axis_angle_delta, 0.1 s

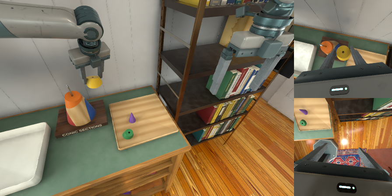R 466 -338 310, 0 -1 -100, 0 -100 1, 128. L 696 155 240, 36 25 -90, 54 -84 -1, 61. Base. Camera 165 -13 577, 73 -10 -67, -14 -99 0

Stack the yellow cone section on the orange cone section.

right position: 0.0 0.0 0.0; rotation: -0.84 -0.51 -0.16 0.1
left position: -0.8 6.2 2.9; rotation: 0.07 -0.11 0.99 19.2; gripper: 5.3
base: 0.0 0.0 0.0
